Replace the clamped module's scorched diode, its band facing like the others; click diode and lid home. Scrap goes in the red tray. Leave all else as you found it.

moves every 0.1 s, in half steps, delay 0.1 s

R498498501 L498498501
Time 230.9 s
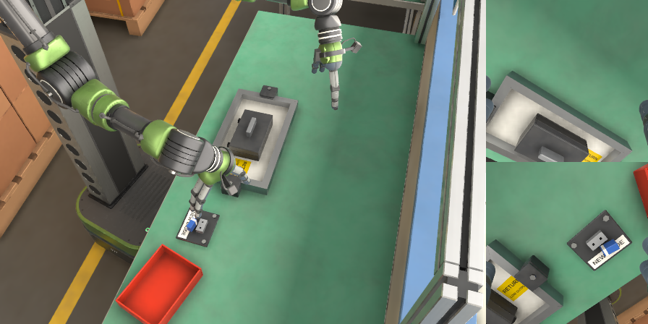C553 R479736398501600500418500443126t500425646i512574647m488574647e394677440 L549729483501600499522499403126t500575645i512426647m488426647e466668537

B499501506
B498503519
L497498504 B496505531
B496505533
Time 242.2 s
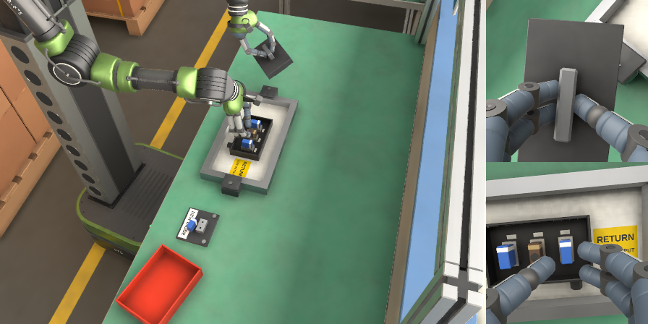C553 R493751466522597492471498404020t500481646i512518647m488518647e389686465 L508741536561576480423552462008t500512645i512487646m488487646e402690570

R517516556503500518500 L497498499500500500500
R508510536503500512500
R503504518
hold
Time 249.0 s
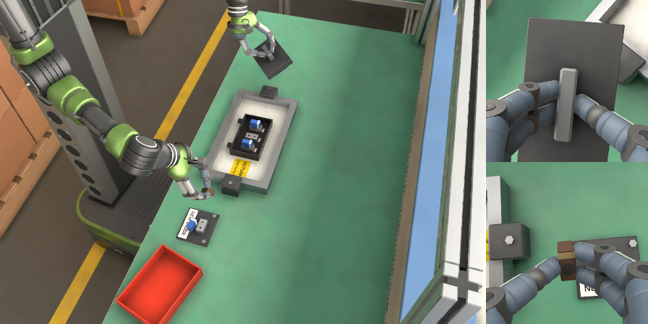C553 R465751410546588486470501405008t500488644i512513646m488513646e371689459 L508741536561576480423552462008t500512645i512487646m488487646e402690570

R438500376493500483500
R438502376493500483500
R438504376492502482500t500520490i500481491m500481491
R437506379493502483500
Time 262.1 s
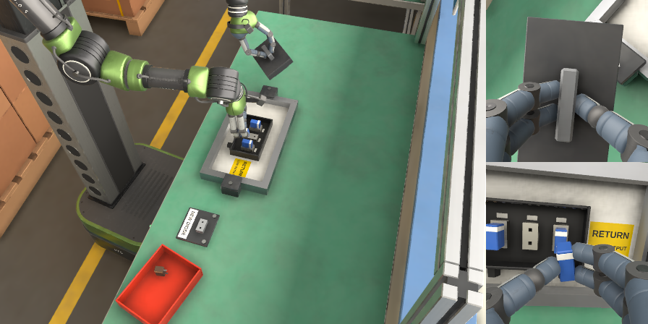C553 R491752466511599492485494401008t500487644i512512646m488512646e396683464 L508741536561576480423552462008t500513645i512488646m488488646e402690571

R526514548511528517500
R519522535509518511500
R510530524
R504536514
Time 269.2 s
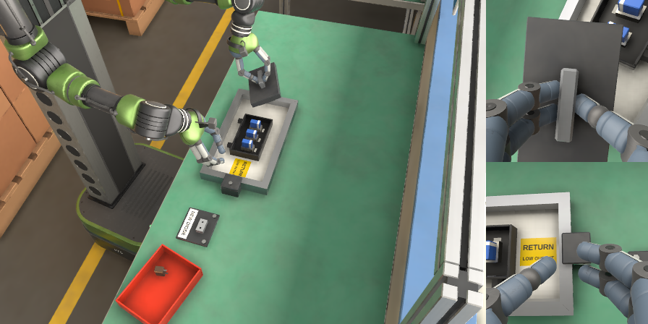C553 R473743433555583487476501403018t500482645i512517647m488517647e365690467 L502744507540585465409540493008t500513645i512488646m488488646e418689564

R475488461495498487500 L477512382505542517500
L479514387506540519500
L482520404508532525500
L483526423512524530500
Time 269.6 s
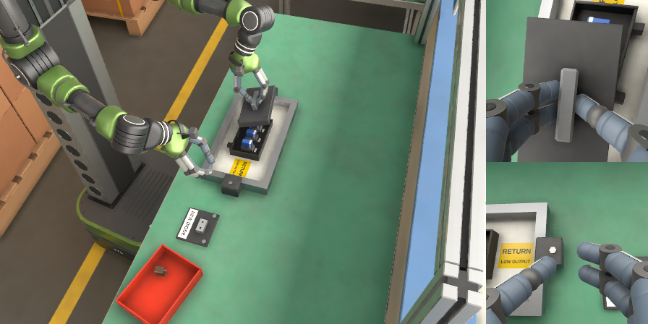C553 R468740424563577486478500403019t500482645i512517647m488517647e362690468 L498747487522589461406530516008t500513645i512488646m488488646e431686554

L485532443514516529500
L488534462514510524500
L492534480509506516500
L494530492506502508500
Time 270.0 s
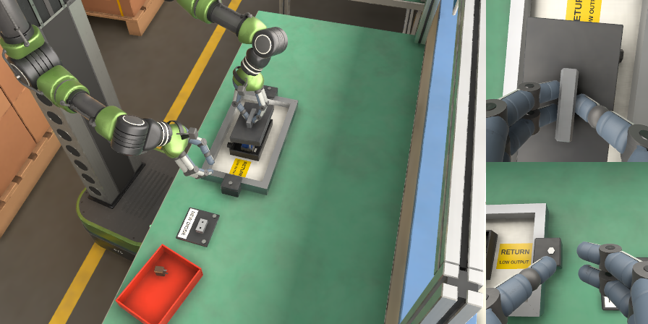C553 R468740424563577485477500403019t500482645i512517647m488517647e361690468 L496752476503594466405513528008t500513645i512488646m488488646e444678541

L496520500
hold
hold
hold
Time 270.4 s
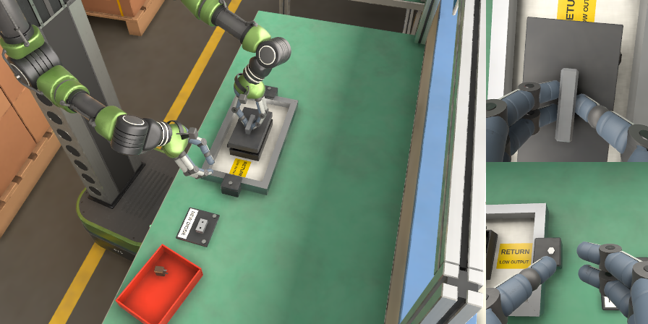C553 R468740424563577485477500403019t500482645i512517647m488517647e361690468 L495757475499595468405509529008t500513645i512488646m488488646e447675538

R498500501
hold
hold
L499498503
R499498503 L500498504
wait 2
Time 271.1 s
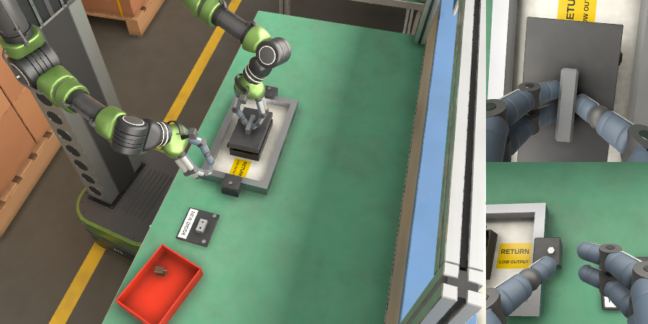C553 R468741424563577485477500403019t500482645i512517647m488517647e361690468 L495757475499595468405509529008t500513645i512488646m488488646e447675538

hold
hold
L500504500502500504500
L500508500504500505500
L500510500504500505500
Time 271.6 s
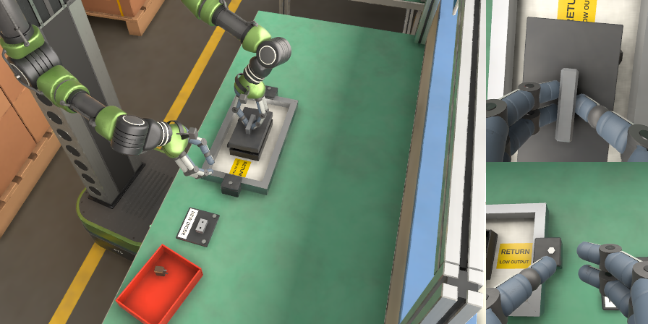C553 R468741424563577485477500403019t500482645i512517647m488517647e361690468 L495757475499595469405509529008t500513645i512488646m488488646e448674538

L498512501
L498512501
L499510503
L499506503
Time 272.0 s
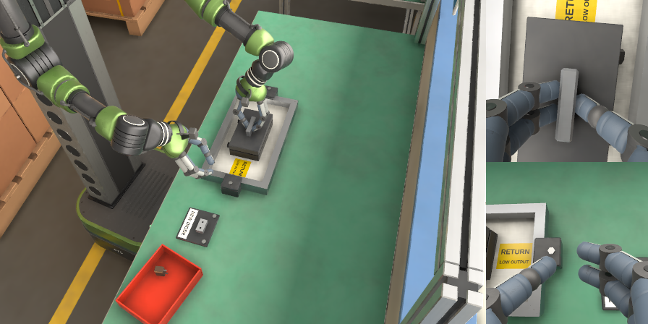C553 R468741424563577485477500403019t500482645i512517647m488517647e361690468 L496759475497595470405506529008t500513645i512488646m488488646e451672535

hold
hold
hold
L497508503
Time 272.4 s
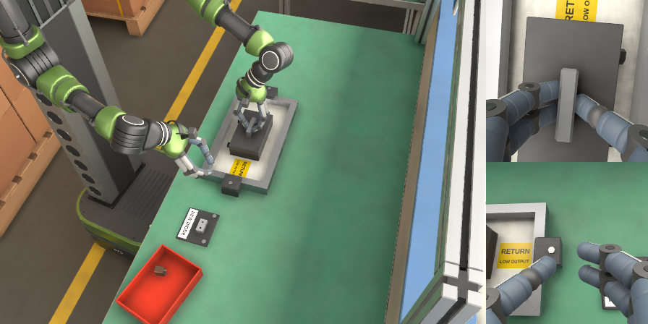C553 R468741424563577485477500403019t500482645i512517647m488517647e361690468 L496760475497595470405506529008t500513645i512488646m488488646e451671535

L497514503
L497520503i500518492
L495524504
L495530504t500477488i500517493m500517493
L495534504
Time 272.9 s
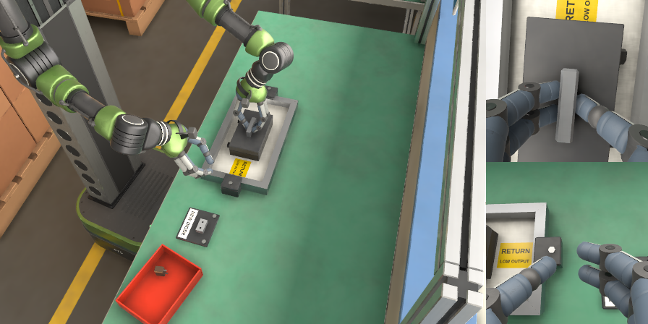C553 R468740424563576485477500403019t500482645i512517647m488517647e362690468 L496760475497595470405507530008t500513645i512488646m488488645e452670534

L495534504
L495532504
L495526504
L495520504
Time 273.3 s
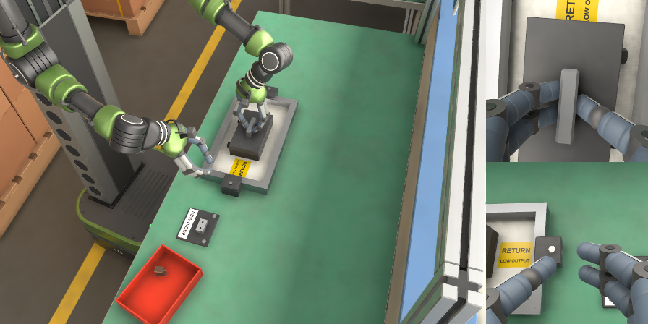C553 R467740424563576485477500403019t500482645i512517647m488517647e362690468 L496760475498595470405507530008t500513644i512488645m488488644e453669534

L495512504
L495506504
L497502503
L497496503
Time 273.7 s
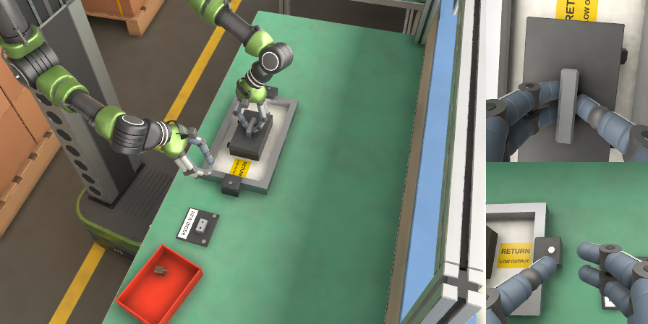C553 R468741424563577485477500403019t500482645i512517647m488517647e362690468 L496760475497595470405507530008t500513644i512488645m488488645e452671534

hold
R497498503
hold
hold
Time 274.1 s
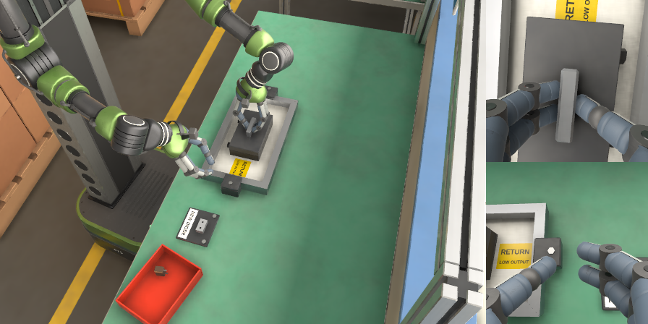C553 R468741424563577485477500403019t500482645i512517647m488517647e361690468 L496760475497595470405506529008t500513644i512488646m488488645e451671535

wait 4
L497498503
hold
hold
hold
Lt500488495i500509496m500509496
Lt500501500i500501500m500501500
Lt500502500i500499500m500499500
Lt500503500i500498500m500498500
Lt500503500i500497500m500497500
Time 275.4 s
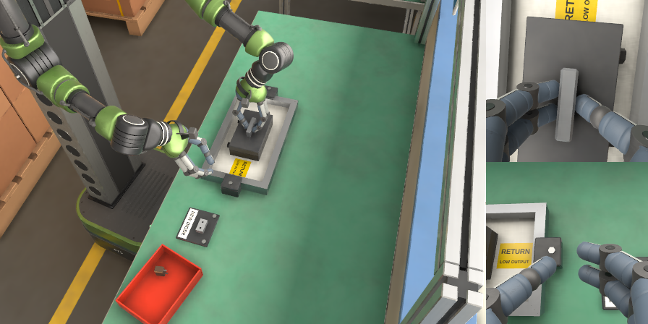C553 R468741424563577485477500403019t500482645i512517647m488517647e361690468 L496760475497595470405506529012t500515645i512486646m488486646e451672535

Lt500506500i500493500m500493500
Lt500506500i500493500m500492500
Li500495500m500492500
Lm500496500
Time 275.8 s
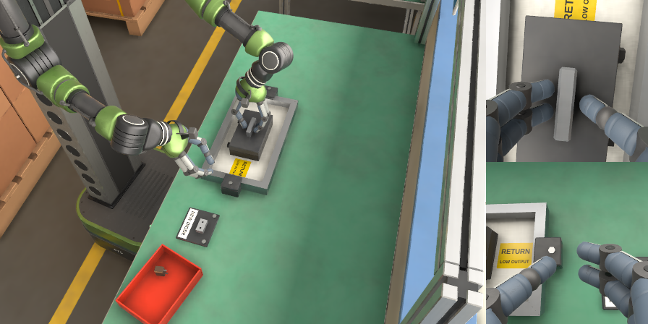C553 R468741424563577485477500403019t500482645i512517647m488517647e361690468 L496760475497595470405506529024t500521645i512479646m488480646e451672535

Lt500502501m500499501
L498488501
L498472501
L499458507496498495500m500501500
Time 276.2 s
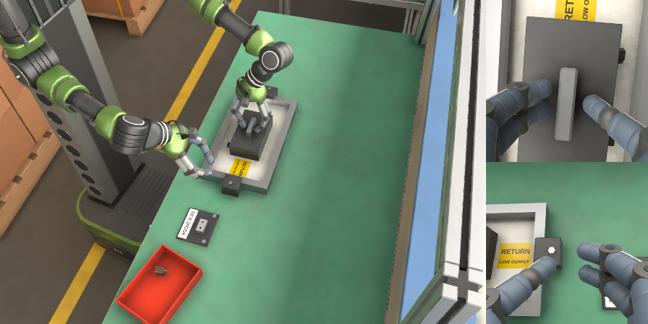C553 R468741424563577485477500403019t500482645i512517647m488517647e361690468 L496759475497595470405506529028t500523646i512478646m488477647e451672535

L501450519489496485500
L503446533484494476500
L501448545479490470500
L496452558480482467500
